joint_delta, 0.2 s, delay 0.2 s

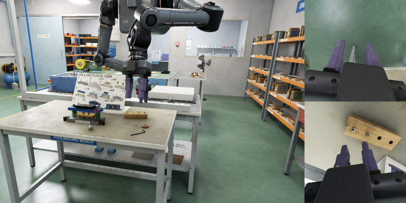R joints 1 20 -94 106 3 -86 26, 28 26 117, 0 0 -100, 90 -44 0, 28. L joints 56 51 -65 92 -75 -35 126, 546 337 301, 29 11 -95, 11 -99 -8, 42. Torso joints 690. Base. Camera 1094 741 463, -83 -50 -26, -52 85 2

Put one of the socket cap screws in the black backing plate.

R489455524385489568485500
